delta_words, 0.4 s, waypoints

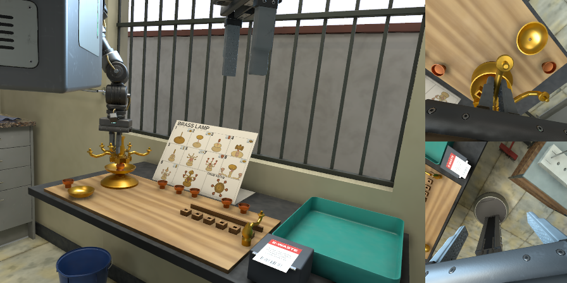R 38 -29 426, 0 100 0, 23 0 -97, 110. L -349 269 1130, 0 100 -2, -100 0 4, 10. Camera 437, 1 18 98, 100 -8 0

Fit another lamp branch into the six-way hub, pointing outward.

R right 0 tipaway 0 L left 2 down 31 away 2 tipleft 1 close 10
